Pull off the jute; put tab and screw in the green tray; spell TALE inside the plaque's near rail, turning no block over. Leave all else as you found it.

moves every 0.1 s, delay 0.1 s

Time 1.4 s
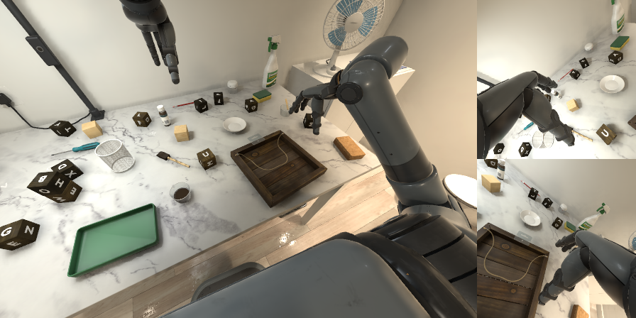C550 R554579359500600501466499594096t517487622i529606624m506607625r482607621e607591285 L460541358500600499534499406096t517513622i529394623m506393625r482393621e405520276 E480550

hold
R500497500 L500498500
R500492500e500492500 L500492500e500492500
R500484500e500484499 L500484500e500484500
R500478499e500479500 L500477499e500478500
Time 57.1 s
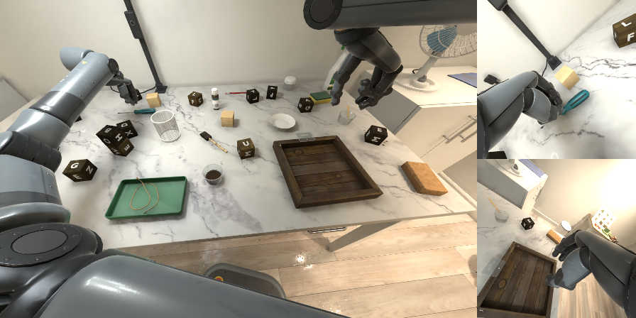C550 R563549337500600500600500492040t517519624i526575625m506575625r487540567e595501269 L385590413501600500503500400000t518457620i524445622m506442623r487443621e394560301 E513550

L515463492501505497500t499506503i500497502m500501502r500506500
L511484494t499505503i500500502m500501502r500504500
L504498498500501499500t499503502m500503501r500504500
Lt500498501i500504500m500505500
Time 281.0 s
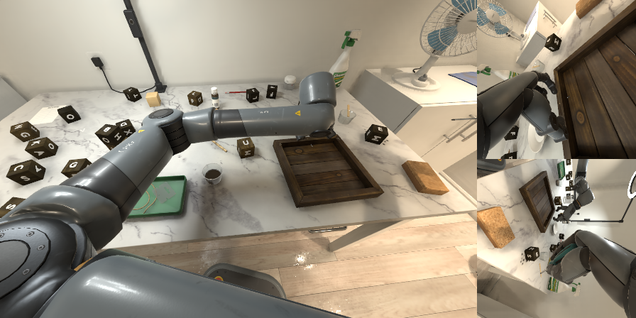C550 R662559335507569572400500509002t524536622i525562626m506546619r486543556e626535237 L562597357485596523410496456032t517487609i527421610m506456575r487460567e459565325 E513550

hold
L500500500
hold
Lt500504505i500496505
Lt500508511i501490513
L499501500t500512513i501487513
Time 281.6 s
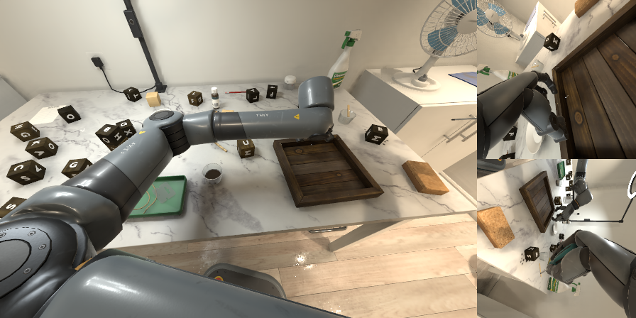C550 R662559335507569572400500509002t524536622i525562626m506546619r486543556e626536237 L562598357485596523410496456036t517489613i527418614m506456575r487460567e459565325 E513550

L498503500
L497504499t500505503
L496504499i500499500
L496504500t500502500
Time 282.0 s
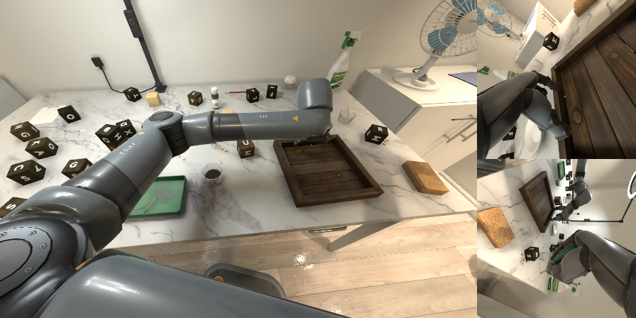C550 R662559335507569572400500509002t524536622i525562626m506546619r486543556e626535237 L562599356485596523410496457052t517500623i528406625m506456575r487460567e458566325 E513550

L497505500
L497505499
L496507499
L496508499i500502501
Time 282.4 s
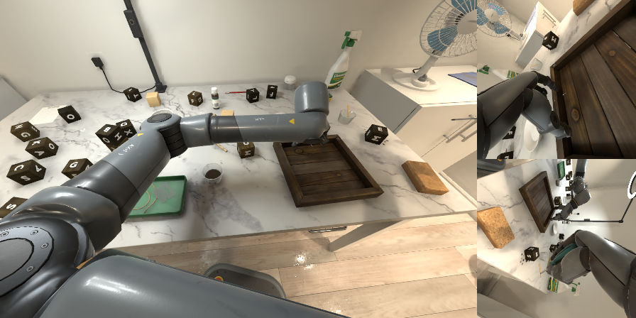C550 R662559335507569572400500509002t524536622i525562626m506546619r486543556e626536237 L561600356486596524410498456055t517501623i528404624m506456575r487460567e456567325 E513550

L497508500
Li500505501
hold
Li499507501
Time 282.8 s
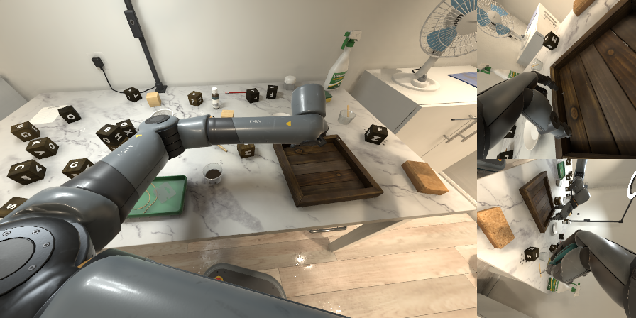C550 R662559335507569572400500509002t524536622i525562626m506546619r486543556e626536237 L560601356487596524410499456056t517501623i528403624m506456575r487460567e455568325 E513550

hold
Li499507501
Li499508501
Li499509501
hold
Li499509501
L499503501i500503501
L500495499i500496500
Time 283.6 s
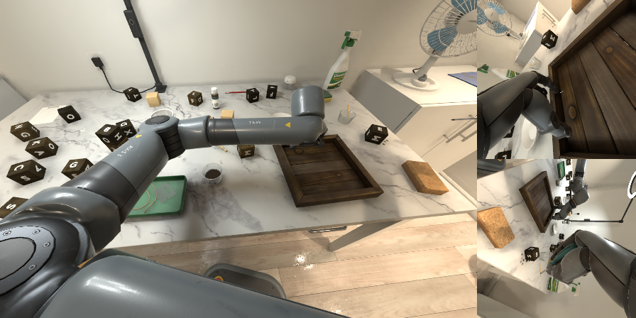C550 R662559335507569572400500509002t524536622i525562626m506546619r486543556e626535237 L559603356486596523410497456051t517501623i527411625m506456575r487460567e455568325 E513550

L500493499i501495499
L500495499
L500497498i500498500
L500498497
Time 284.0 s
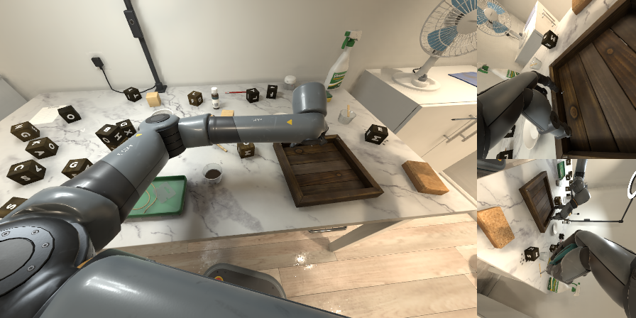C550 R662559335507569572400500509002t524536622i525562626m506546619r486543556e626535237 L560601356485596523410497456054t517501623i528407625m506456575r487460567e456567325 E513550

L500500497
L499503498
L499505499
L500505500
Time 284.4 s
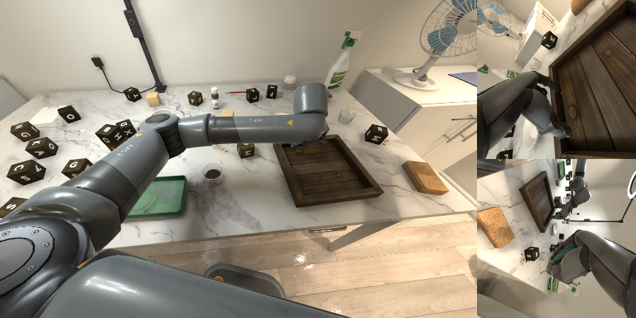C550 R662559335507569572400500509002t524536622i525562626m506546619r486543556e626536237 L559601355485596523410496456054t517501623i528406625m506456575r487460567e455568325 E513550

L500506501
L500506501
L499504501
L499503501
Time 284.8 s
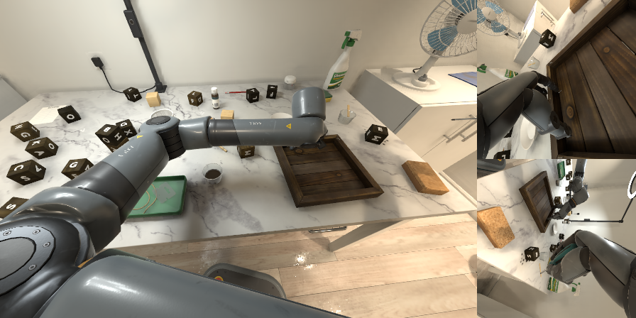C550 R662559335507569572400500509002t524536622i525562626m506546619r486543556e626536237 L560603355485596523410496456054t517501623i528406625m506456575r487460567e455569325 E513550

hold
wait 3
L500500500
L500502500
L500503500
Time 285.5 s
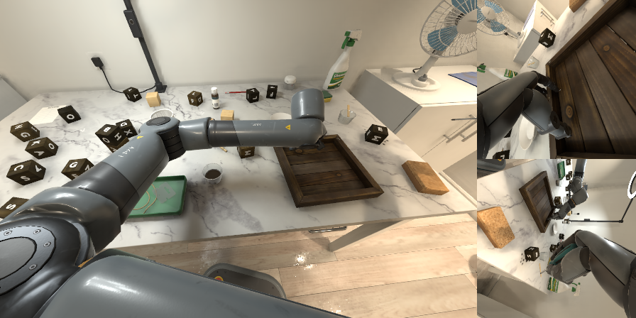C550 R662559335507569572400500509002t524536622i525562626m506546619r486543556e626536237 L559604356485596523410496456054t517501623i528406625m506456575r487460567e455569324 E513550

L500502500
L500501500
L500501500
L500501500
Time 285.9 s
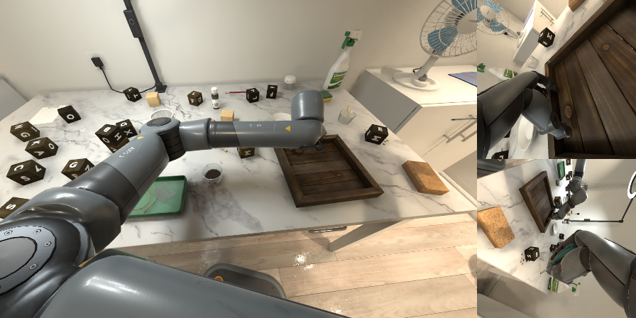C550 R662559335507569572400500509002t524536622i525562626m506546619r486543556e626536237 L559605356485596523410496456054t517501623i528406625m506456575r487460567e455569324 E513550

L500501500
hold
L499501500
hold
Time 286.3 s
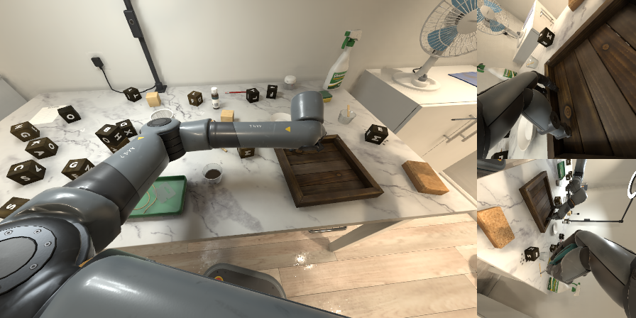C550 R662559335507569572400500509002t524536622i525562626m506546619r486543556e626536237 L560605356485596523410497456054t517501623i528406625m506456575r487460567e455570324 E513550

hold
hold
hold
L500501498i500501499
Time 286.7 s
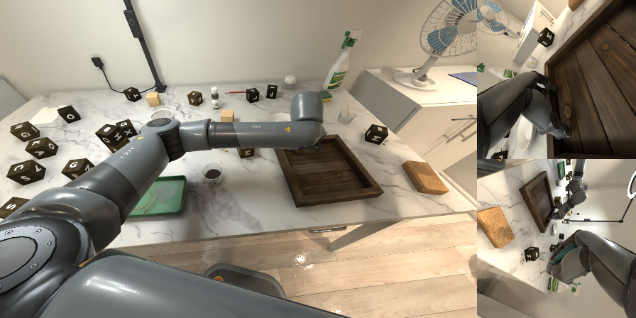C550 R662559335507569572400500509002t524536622i525562626m506546619r486543556e626536237 L559605356485596523410497456054t517501623i528406625m506456575r487460567e455570324 E513550

L501501496
L501500494
L501500492
L501500491
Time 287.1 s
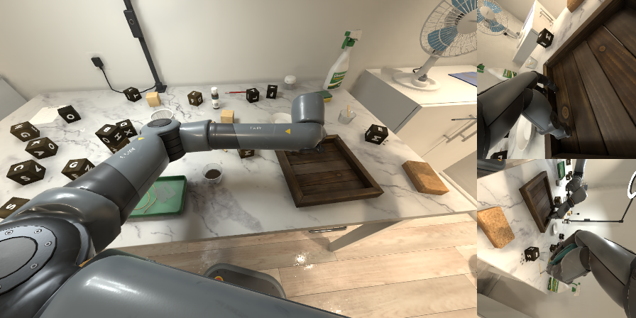C550 R662559335507569572400500509002t524536622i525562626m506546619r486543556e626536237 L560606353485596523410497456054t517501623i528407624m506456575r487460567e455570324 E513550

L501500490i500500501
L501501490
L502501489i500500501
L502501489
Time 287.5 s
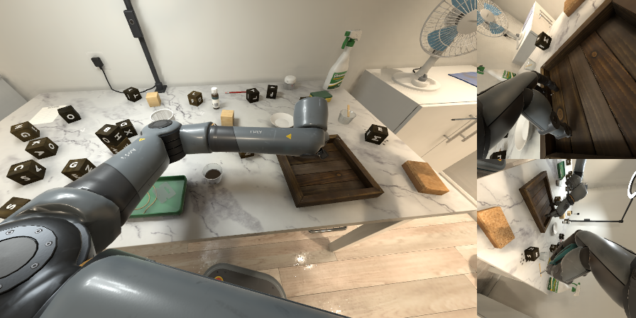C550 R662559335507569572400500509002t524536622i525562626m506546619r486543556e626536237 L561606349485596523410497456054t517501623i528406625m506456575r487460567e456571324 E513550

L501501490
L501501491
L500501493
Rt499509497m500503502 L500501495
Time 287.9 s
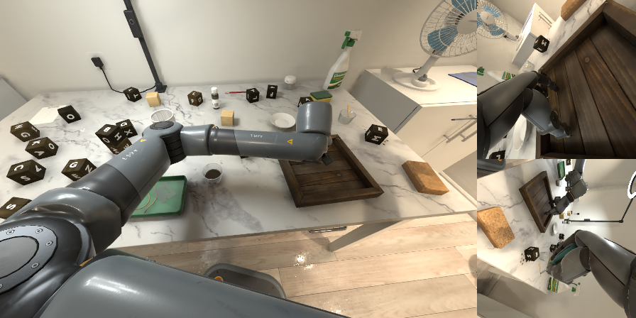C550 R662559335507569572400500509002t524536622i525562626m506546619r486543556e626536237 L561606345485596523410497456054t517501623i528405625m506456575r487460567e456571324 E513550

Li500502500
hold
L500501499
Li500502500
L500500500500500500500
L500495500
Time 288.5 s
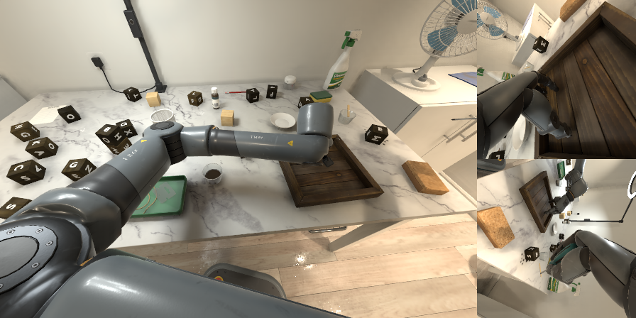C550 R662559335507569572400500509002t525536622i525562626m506546619r486543556e626536237 L561606344485596523410497456054t517501623i528406625m506456575r487460567e456572324 E513550

L500489500
L500473500
L500457500i500499500
L498448500
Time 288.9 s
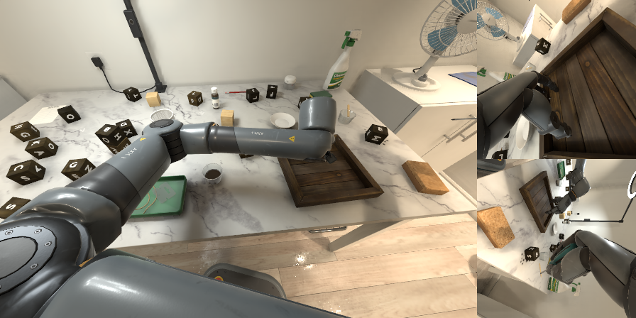C550 R662559335507569572400500509002t525536622i525562626m506546619r486543556e626535237 L561597344486596523410497456053t517501623i528407625m506456575r487460567e457567325 E513550

L495447501499499500500
L483454502499497500500
L468464503499496499500
L454474504498494498500e463494502
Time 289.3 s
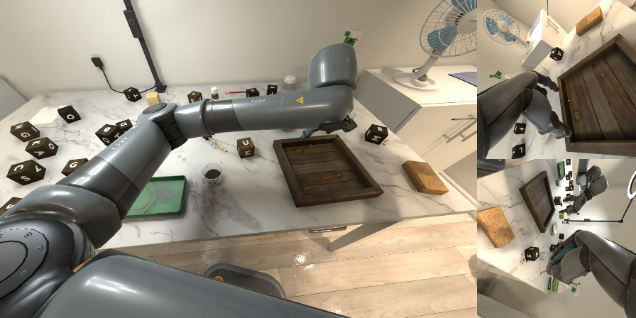C550 R662559335507569572400500509002t525536622i525562626m506546619r486543556e626536237 L558579345485596522411497455054t517501623i528406625m506456575r487460567e457560326 E513550

L444480505497493498500
L439483505497492498500
L438484505497492499500
L439484505496492499500
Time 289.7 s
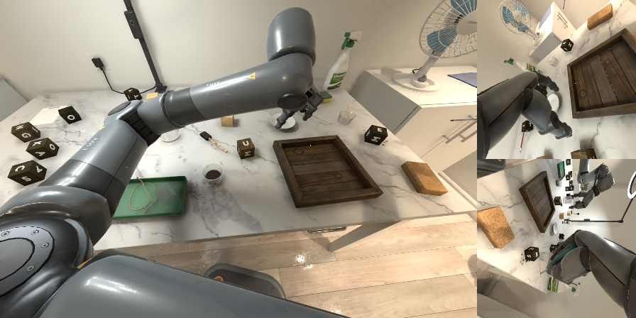C550 R662560335507569572400500509002t525536622i525562626m506546619r486543556e626536237 L535569346487598518416499446054t517501623i528406625m506456575r487460567e438560326 E513550

L439484505496492498500
L438485505497492498500
L438488505497492499500
L439492505497492499500
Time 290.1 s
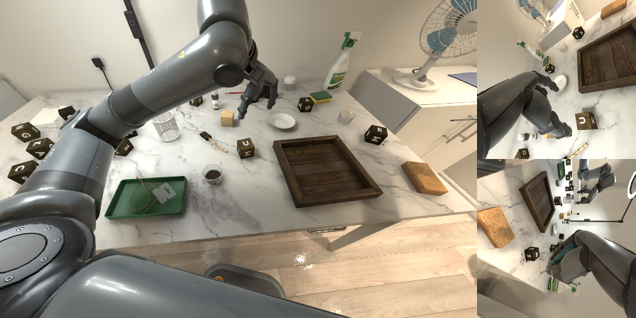C550 R662560335506569572400500509002t525536622i525562626m506546619r486543556e626536237 L506562349489599512423499436054t517501623i528406625m506456575r487460567e413561317 E513550

L438497505497492498500
L437502505497492498500
L437506505497491498500
L437509505497491498500
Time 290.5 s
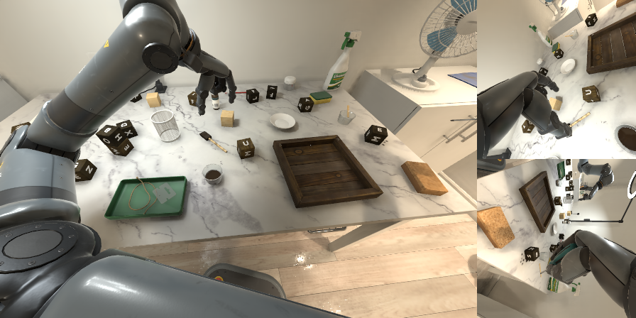C550 R662560335506569572400500509002t525536622i525562626m506546619r486543556e626536237 L479561351492599507432499427054t517501623i528406625m506456575r487460567e394564301 E513550

L437511505498492497500
L437512505498492498500
L437512505497492498500e488525468
L438511506497492498500e494525475
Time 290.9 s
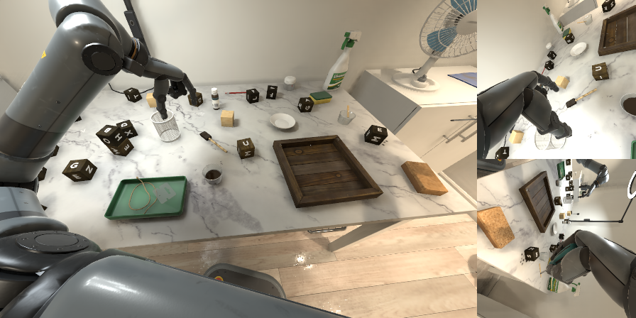C550 R662560335506569572400500509002t525536622i525562626m506546619r486543556e626536237 L455564353496600504440500420054t517501623i528406625m506456575r487460567e386570287 E513550

L439511506498492498500
L452509504498493499500
L469506502498496499500
L484504501499498500500
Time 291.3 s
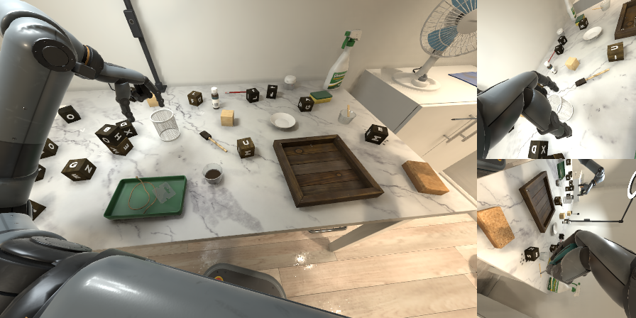C550 R662559335507569572400500509002t525536622i525562626m506546619r486543556e626536237 L430568355500600500449500414054t517501623i528406625m506456575r487460567e384580276 E513550

hold
hold
hold
B500500501
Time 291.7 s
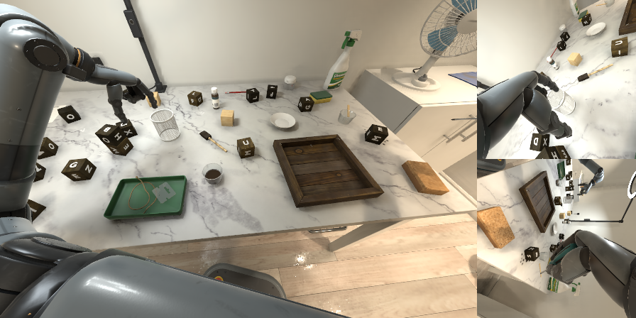C550 R662559335507569572400500509002t525536622i525562626m506546619r486543556e626536237 L427569355500600500450500413054t517501623i528406625m506456575r487460567e383580275 E513550

B500500505
B501500511
B502500520
B502500527
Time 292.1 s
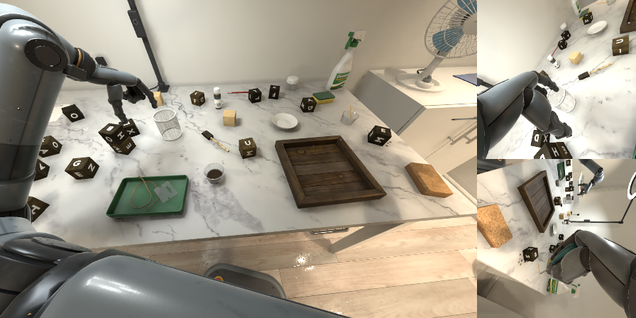C550 R662559335507569572400500509002t525536622i525562626m506546619r486543556e626536237 L427569355500600500450500413054t517501623i528406625m506456575r487460567e383580276 E513550

R499500502 L498500500 B502500533
B503500539
R499499500 B503500545
B504500551
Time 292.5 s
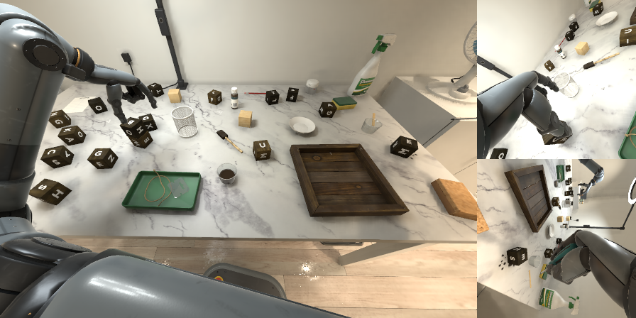C550 R662559336506569572400500509002t525536622i525562626m506546619r486543556e626536237 L427569355500600500450500413054t517501623i528406625m506456575r487460567e383580275 E513550

R499500500 B504500557
R499500501 L499500500500499500500 B505500562
B505500566
B505500570
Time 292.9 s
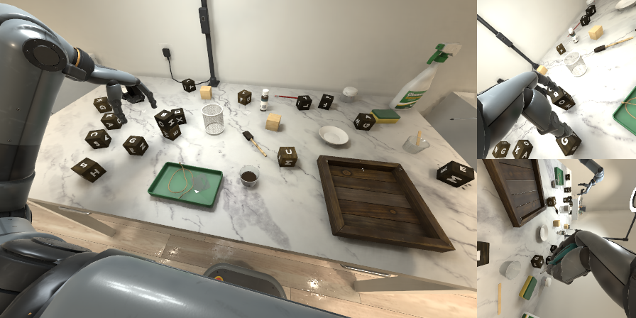C550 R661559336506569572400500509002t525536622i525562626m506546619r486543556e626536237 L426569355500600500451499413054t517501623i528406625m506456575r487460567e383580275 E513550

R499499500 B505501575
L499500499 B505501578
B505501580
B506501581
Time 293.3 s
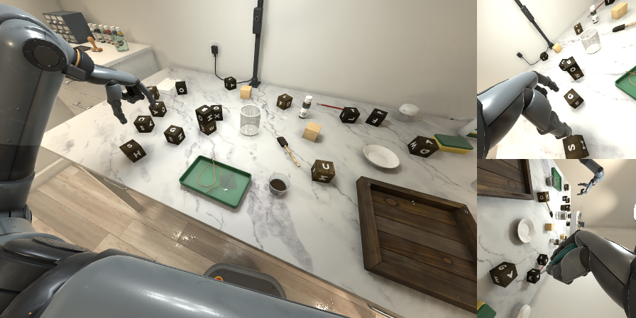C550 R661559336506569572400500509002t525536622i525562626m506546619r486543556e626536237 L426569355500600499451499413054t517501623i528406625m506456575r487460567e383580275 E513550

B506501582
B506501583
B506501584
B506501583
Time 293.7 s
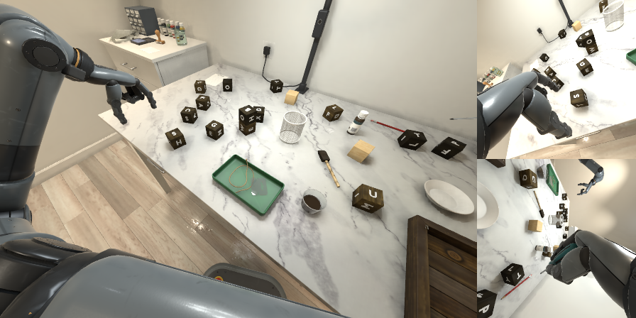C550 R661559336506569572400500509002t525536622i525562626m506546619r486543556e626536233 L426569355500600500451499413054t517501623i528406625m506456575r487460567e385580278 E513550

B506501582
B505501580
B505501577
B505501574
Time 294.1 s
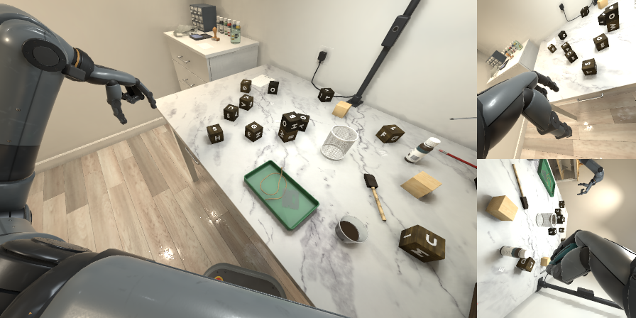C550 R661559336507569572400500509002t525536622i525562626m506546619r486543556e626536237 L426569355500600500451499413054t517501623i528406625m506456575r487460567e383580275 E513550

B505501571
B505501568
B504501563
B504501558
